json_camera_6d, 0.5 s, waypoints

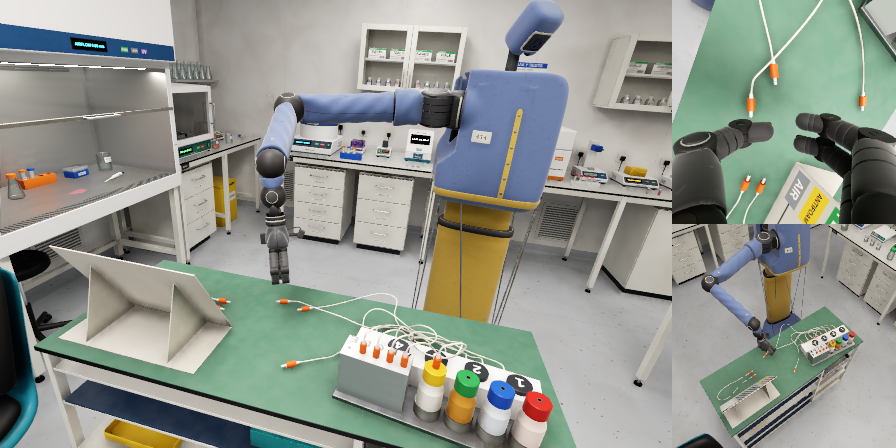R -171 176 1118, 6 98 17, 16 16 -97, 24, tips 0 -24 158, 15 23 160, -15 23 160. Base. Camera 718, 6 -92 -38
{"arm": {"position": [-0.171, 0.176, 1.118], "rotation": [0.986, -0.086, 0.144, 0.156, 0.164, -0.974], "gripper": 0.024, "thumb": [0.000, -0.024, 0.158], "index": [0.015, 0.023, 0.160], "middle": [-0.015, 0.023, 0.160]}, "base": [0.000, 0.000, 0.000]}

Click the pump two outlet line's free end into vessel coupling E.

{"arm": {"position": [-0.204, 0.179, 1.162], "rotation": [0.953, -0.062, 0.296, 0.297, 0.374, -0.879], "gripper": 0.024, "thumb": [0.000, -0.024, 0.158], "index": [0.015, 0.023, 0.160], "middle": [-0.015, 0.024, 0.160]}, "base": [0.000, 0.000, 0.000]}
